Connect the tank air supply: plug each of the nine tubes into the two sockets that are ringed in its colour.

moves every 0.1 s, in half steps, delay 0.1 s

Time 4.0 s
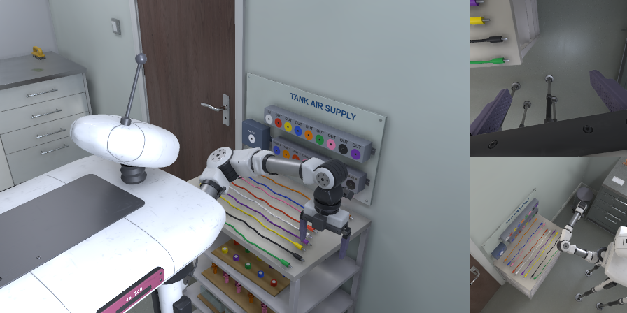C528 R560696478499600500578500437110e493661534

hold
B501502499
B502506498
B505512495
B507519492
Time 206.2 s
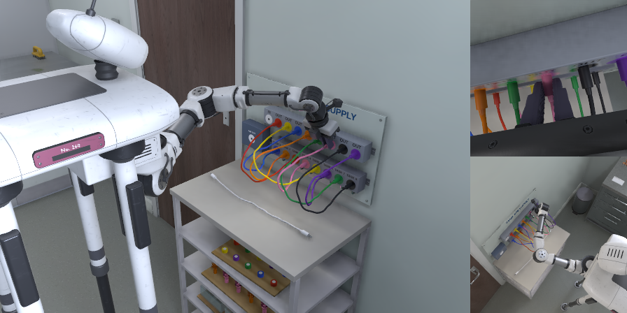C528 R581669580538586534566501425013e474631586

R518502516
R513500513503500495500
R508500507499500497500
R503500502498500499500
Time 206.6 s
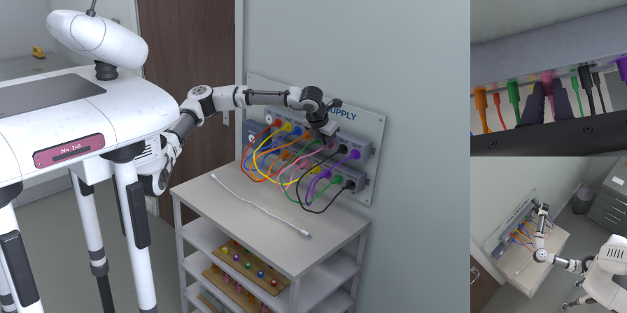C528 R581669580538586534566501425013e473630586

R498500499497500501500
R497500498
hold
hold
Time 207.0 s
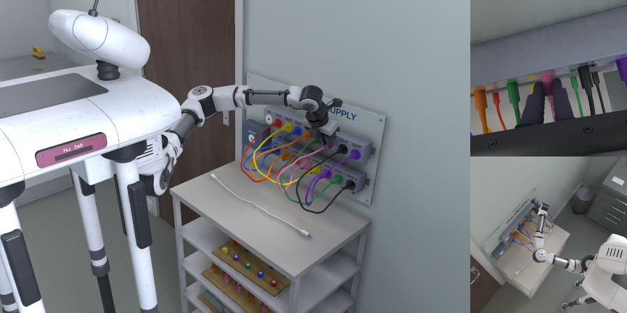C528 R581669580538586533566500425013e473630586

R498500496499500502510
R498500496499500502509
hold
hold
hold
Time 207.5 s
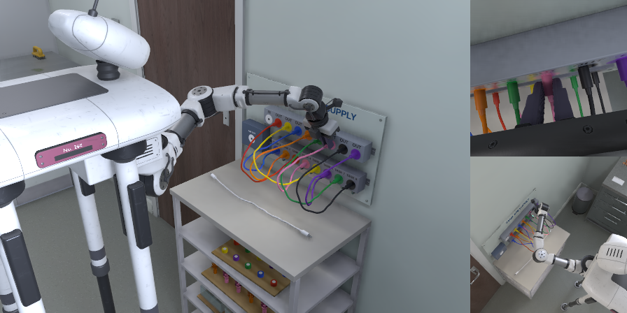C528 R581669579538587533566500425022e473630586

hold
R495492497
R486476492
R468460488500496500500
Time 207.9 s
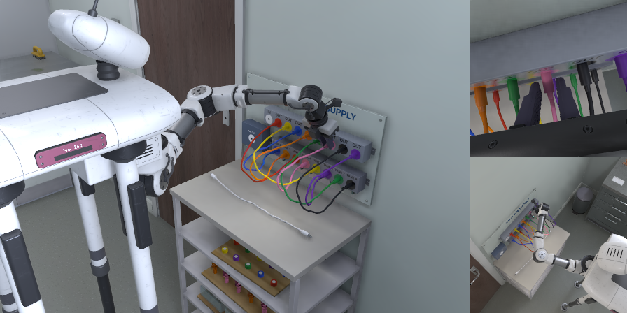C528 R579667578537587533566500425022e472629586

R443454489500490500500e460466504
R419460498500484500500e438464509
R401474510500478500500e425472513
R390488516500474500500e417482513
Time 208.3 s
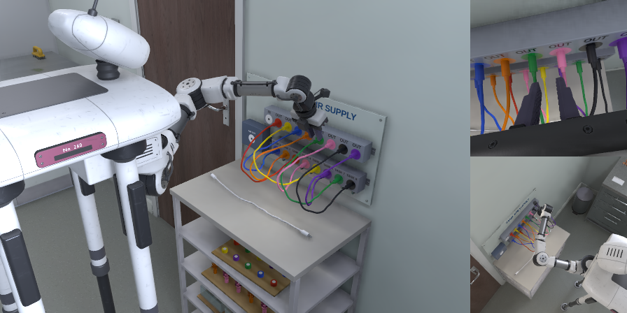C528 R563659578534586537574500433022e460623588

R388494519500472500500e414488511
R387496521499472502500e413490508
R388498523499472502500e411492505
R388498523500472500500e411494500
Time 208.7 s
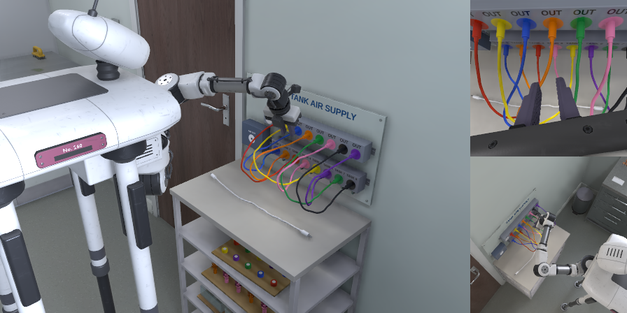C528 R540657582526586543586499449022e442620590

R387498521502472501500e410494495
R387498521499472502500e409498492
R386500522499472502500e408502486
R387504525500472500500e408508482
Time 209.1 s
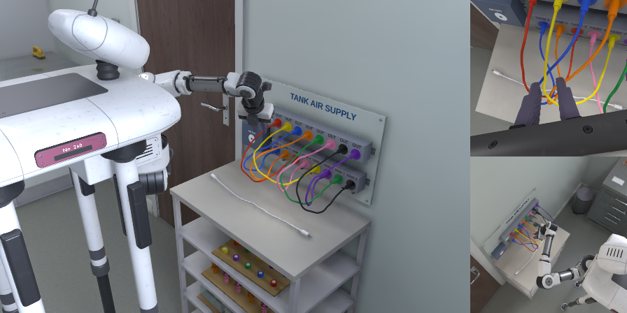C528 R519657586518586547594499465022e427620589

R388514526500472500500e407514479
R396530533499470502500e414522481
R409550539499472502500e424532482
R425568543500472500500e439536484
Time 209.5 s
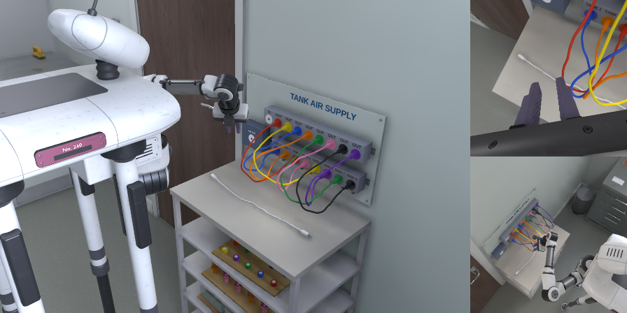C528 R497661592508586550599499485022e407623585

R440582546500472500500e455536489
R449588546502472501500
R456592546502472501500
R456592546500472500500
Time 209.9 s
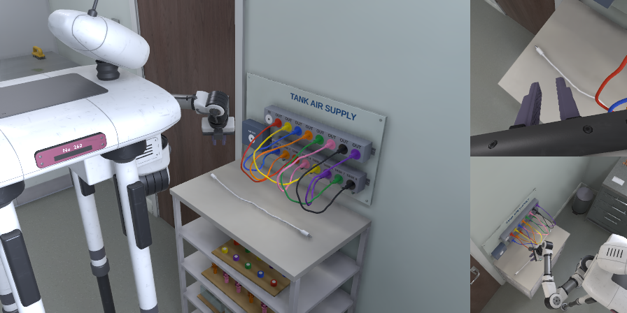C528 R484679602498586551600500505022e396631583

R457592544500474500500e482538499
R457592544500474500500e485534498
R459592545500472500500
R460590546500472500500
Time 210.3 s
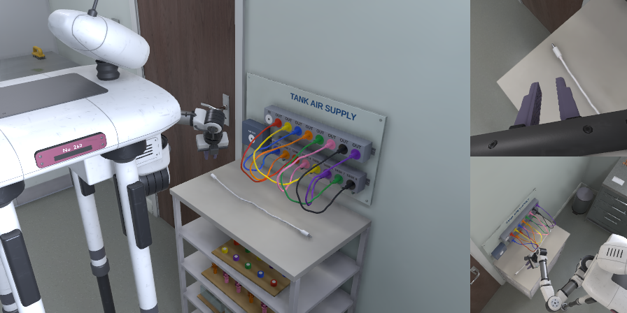C528 R475698611488586550597500525022e393640583

R465586547500474500500
R477578547502478501500e507538509
R492568549502480501500e521530515
R508554549500482500500
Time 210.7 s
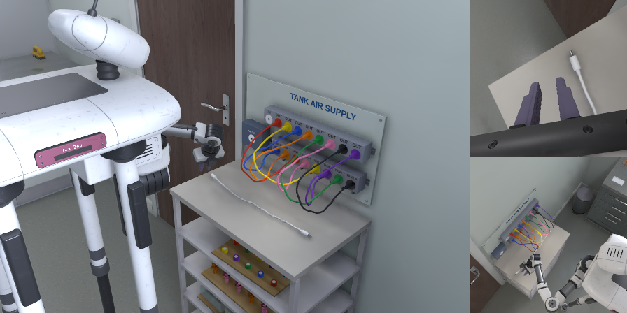C528 R469716621478586547591500542022e392650584

R522540546500484500500
R529524541500488500500
R531514533
R527506525
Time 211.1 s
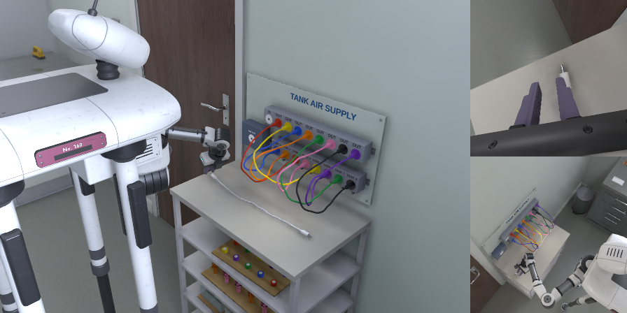C528 R473724630473586544586500552022e401656588

R522504518
R513502513e513498506
R506500506e510496503
Re500498500
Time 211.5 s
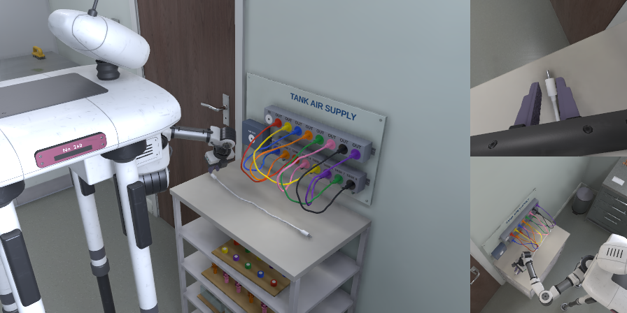C528 R477725634473586544586500551022e406657591

hold
hold
R500502500
hold
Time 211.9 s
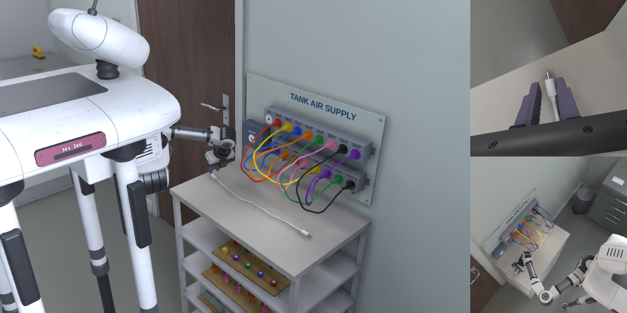C528 R477725634474586544586500551022e406657590

R501508498
R502520497500498500500
R502528497
R501528498
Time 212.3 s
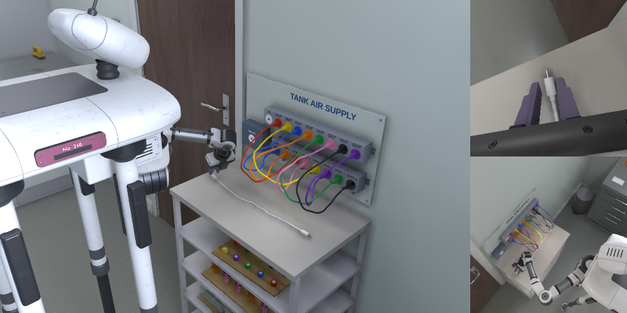C528 R478728633473586544585500552022e406658591

R500524500e500508500
R500518500e502502501
R502510501
hold
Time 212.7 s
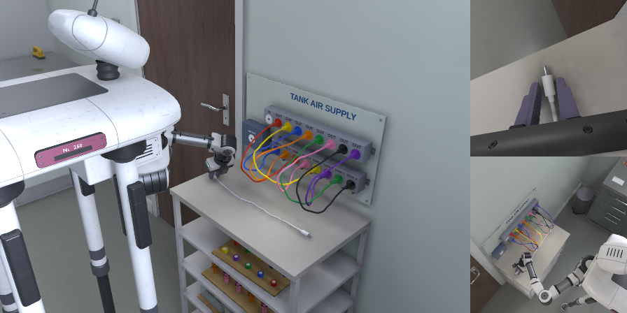C528 R478732633473586544585500552022e407660591

R500502500
hold
hold
R500500500500500500478
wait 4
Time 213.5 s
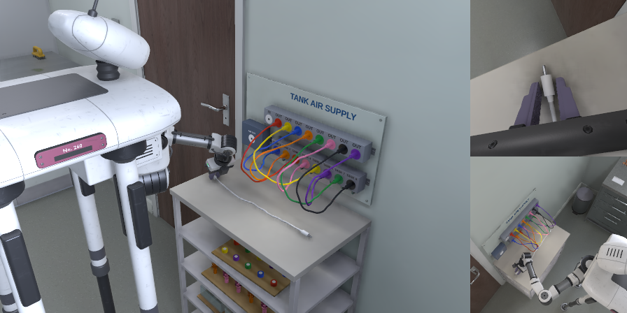C528 R478733633473586544585500552018e407661591

hold
R500498500
R501482505
R502462513500502500500
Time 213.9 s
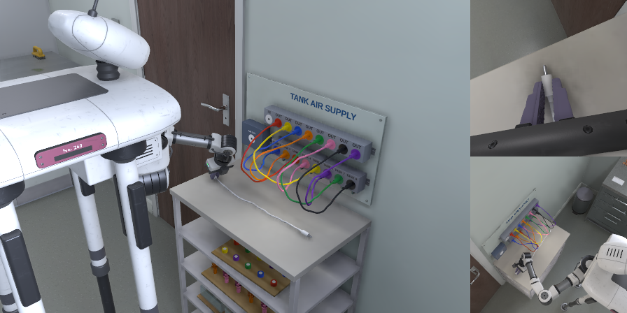C528 R478732633473586544585500552012e407661591

R500446519500512500500
R500440519500524500500
R500444516500532500500
R499454513500536500500e467464485
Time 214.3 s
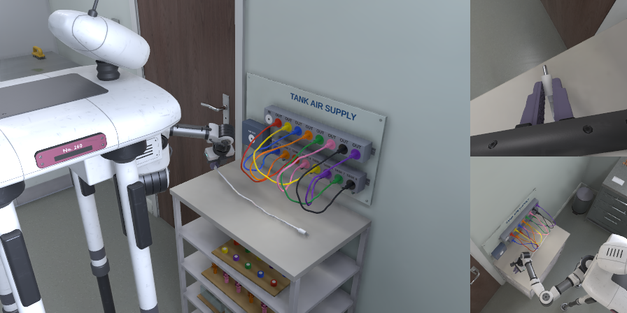C528 R478721637479586547591500542012e405655590

R502462513500538500500e464464483
R505462510500538500500e468470483
R508464510500538500500e474476485
R513464510500538500500
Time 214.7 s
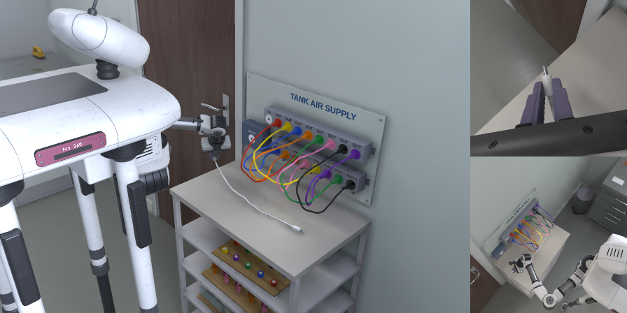C528 R479712640494586551599500512012e396647586

R518466509500538500500
R525472506501538498500
R533480503501538498500
R537486501502538501500e503492499
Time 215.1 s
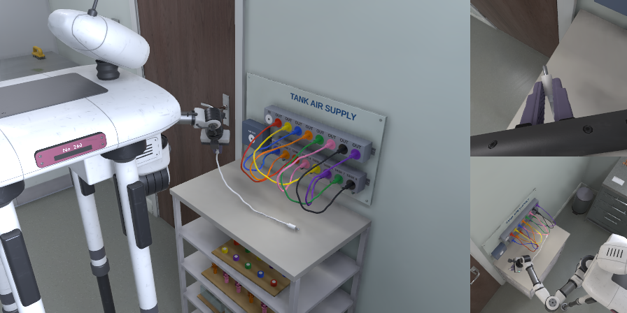C528 R484705641509586551599499484012e393646584

R538494499502536501500e502496501
R539498498500536500500e505502503
R540500499498538499500e509506505
R541500501500538500500
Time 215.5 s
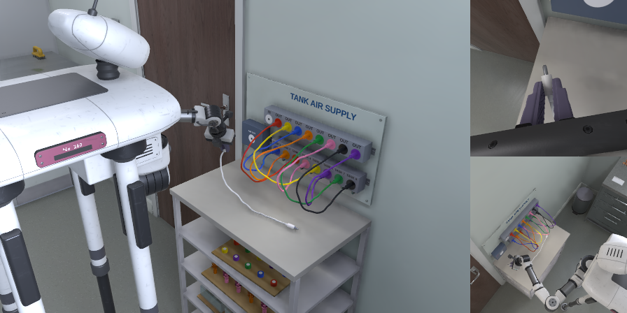C528 R491705641520586548592500461012e394645584

R544496505500538500500
R543494510500538500500
R546488516500538500500
R546484521501534498500e527504514
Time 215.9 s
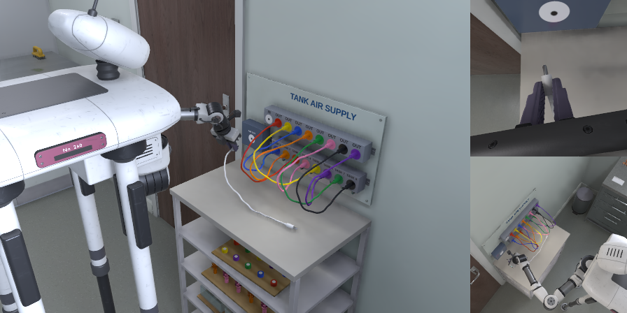C528 R502703643534586539575500434012e398648587

R539482524500524500500e533496515
R532482524500514500500
R524484519
R515488514
